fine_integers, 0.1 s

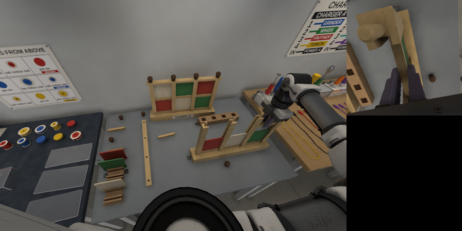R 751 -297 942, 0 0 -100, -91 -42 0, 13. Base. Head 14 48. Camera 247 19 1454, 65 16 -74, 24 -97 0
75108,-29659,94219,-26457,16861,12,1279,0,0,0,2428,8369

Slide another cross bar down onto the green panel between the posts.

75090,-29639,90785,-26455,16852,-20,0,11,-22,0,2437,8369
